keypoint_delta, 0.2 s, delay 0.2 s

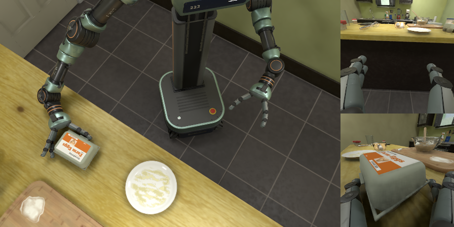R -422 1072 279, 43 16 -89, -90 -5 -44, 126, tips 0 -85 140, 12 101 131, -12 76 146. L 310 1080 413, -51 26 -82, -84 2 54, 126, tips 0 75 145, 12 -74 147, -12 -74 147. Camera 1099, -1 93 36, 100 1 0

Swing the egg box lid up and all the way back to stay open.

R503502492500500501500500500t500500501i500503498m500500500 L500500500
